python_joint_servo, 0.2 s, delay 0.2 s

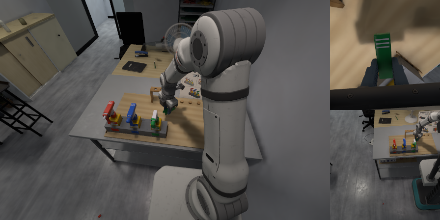R joints -25 24 118 2 39 69, 470 194 894, -2 1 -100, -72 -70 0, 24. Torso joints 463. Base. Camera -1 158 1489, 62 7 -78, 11 -99 0
arm.servo_j([-0.433, 0.416, 2.056, 0.031, 0.677, 1.209])
arm.gripper.move(0.024)
torso.move(0.463)
base.move(0.000, 0.000, 0.000)

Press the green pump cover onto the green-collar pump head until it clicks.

arm.servo_j([-0.507, 0.155, 2.096, 0.095, 0.901, 0.745])
arm.gripper.move(0.000)
